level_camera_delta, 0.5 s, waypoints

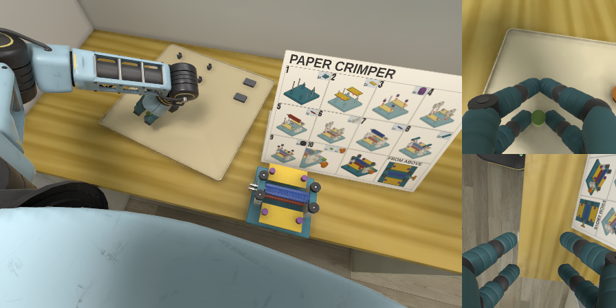R 411 292 79, 0 100 0, 9 0 100, 40, tips 19 -28 131, 19 28 131, -19 28 131, -19 -28 132. L -259 537 419, -68 70 20, 29 0 96, 0, tips 19 7 131, 19 -6 131, -19 -14 131, -19 13 131. Base. Head 19 63. Camera 598, 0 89 45, 100 0 0

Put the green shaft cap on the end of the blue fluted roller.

R500500500500499500499i500500500m500500500r500500500 L610470410481498435500t500498499i500506497m500504498r500496498 B501500500
